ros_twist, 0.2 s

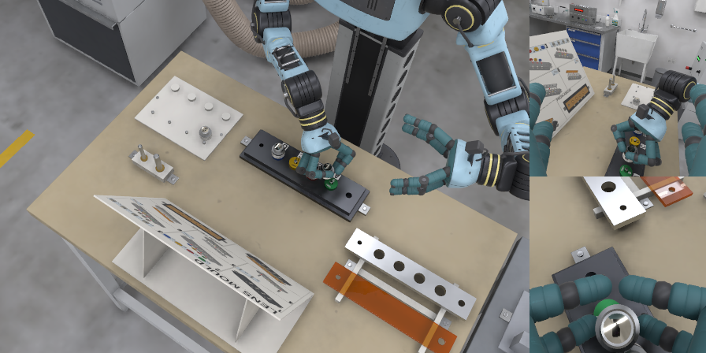R 405 171 86, 30 64 -71, 91 -42 1, 4, tips 19 -11 106, 19 9 105, -19 20 109, -19 -21 110. L 406 298 319, 35 -93 -13, -92 -36 14, 112, tips 19 66 131, 19 -66 131, -19 -66 131, -19 66 131. Base. Camera 992 407 1201, -39 -29 -87, -60 80 1

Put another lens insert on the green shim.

right_twist: {linear: {x: -0.004, y: 0.034, z: -0.071}, angular: {x: 0.01, y: 0.02, z: 0.03}}
right_gripper: {position: 0.004}
right_thumb: {thumb_x: 0.000, thumb_y: 0.000, thumb_z: 0.000}
right_index: {index_x: 0.000, index_y: 0.000, index_z: 0.000}
right_middle: {middle_x: 0.000, middle_y: 0.000, middle_z: 0.000}
right_ring: {ring_x: 0.000, ring_y: 0.000, ring_z: 0.000}
left_twist: {linear: {x: 0.000, y: 0.000, z: 0.000}, angular: {x: 0.00, y: 0.00, z: 0.00}}
left_gripper: {position: 0.112}
left_thumb: {thumb_x: 0.000, thumb_y: 0.000, thumb_z: 0.000}
left_index: {index_x: 0.000, index_y: 0.000, index_z: 0.000}
left_middle: {middle_x: 0.000, middle_y: 0.000, middle_z: 0.000}
left_ring: {ring_x: 0.000, ring_y: 0.000, ring_z: 0.000}
cmd_vel: {linear: {x: 0.000, y: 0.000}, angular: {z: 0.00}}
